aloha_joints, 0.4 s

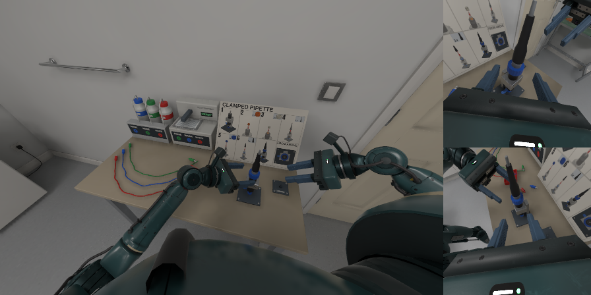R joints -49 58 43 131 -81 56 -43, 339 -308 218, 48 59 -64, 78 -63 1, 42. L joints 27 4 -50 95 59 -51 144, 405 -185 170, 12 -91 -39, -99 -13 -1, 70. Torso joints 485. Base. Camera 110 -21 599, 71 -18 -68, -25 -97 0
[0.470, 0.064, -0.865, 1.662, 1.024, -0.883, 2.511, 0.64, -0.848, 1.015, 0.750, 2.285, -1.406, 0.970, -0.753, 0.38, 0.485, 0.000, 0.000, 0.000]

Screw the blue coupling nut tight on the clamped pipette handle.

[0.410, 0.192, -0.816, 1.961, 0.986, -0.997, 2.662, 0.64, -0.847, 1.016, 0.749, 2.284, -1.406, 0.970, -0.753, 0.38, 0.485, 0.000, 0.000, 0.000]
